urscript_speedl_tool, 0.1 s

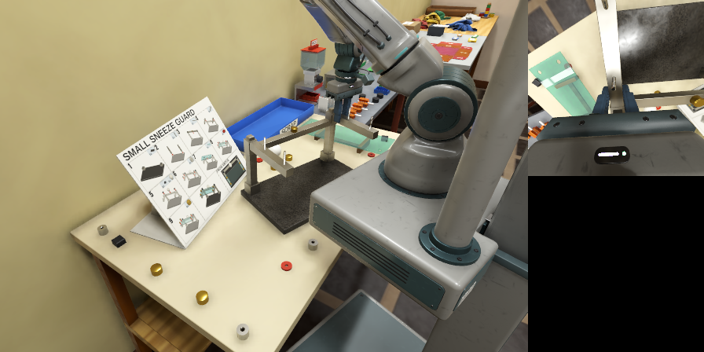R 237 431 965, 0 100 0, -82 0 -57, 23. Base. Camera 630, -1 56 83, 100 2 0

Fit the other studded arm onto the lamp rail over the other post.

speedl(in_tool([-0.003, -0.004, 0.011, 0.00, 0.00, 0.00]), a=5)
rq_move(164)
set_base([0.000, 0.000, 0.00])
